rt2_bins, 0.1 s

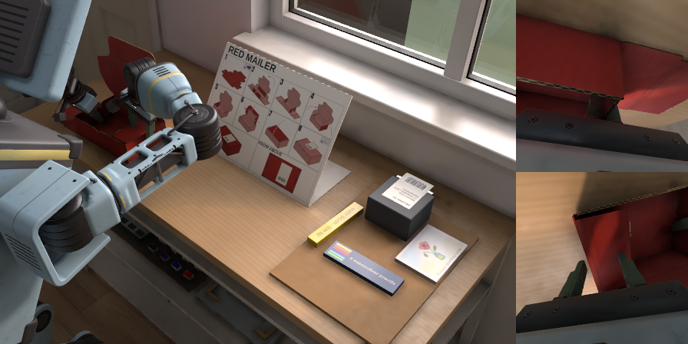R 556 12 74, 9 24 -97, 10 96 25, 53. L 582 218 18, 43 -5 -90, 12 99 0, 3. Base. Camera -374 -970 1009, 65 41 -64, 54 -84 0

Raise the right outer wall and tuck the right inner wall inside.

0 128 127 128 139 127 128 132 128 128 128 128 128 128 246 128 128 128
